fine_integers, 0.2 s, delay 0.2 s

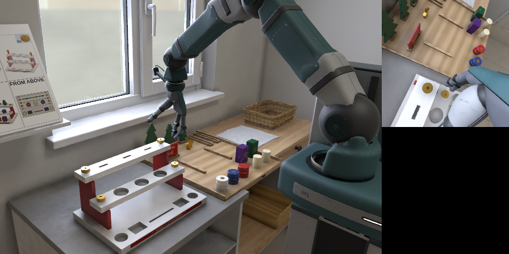R 44 -576 1042, 57 -19 -80, -76 24 -60, 96, tips 15 -12 123, 24 106 124, 6 107 126. Base. Camera 763 197 1439, -70 -63 -35, -68 73 3
4386,-57609,104177,-15776,21549,-7266,9600,1475,-1208,12296,2377,10583,12427,616,10704,12568,0,0,0

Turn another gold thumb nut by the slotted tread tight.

3329,-59044,105039,-22231,12442,-4184,9600,1477,-1216,12351,2383,10663,12386,622,10683,12571,6,0,4
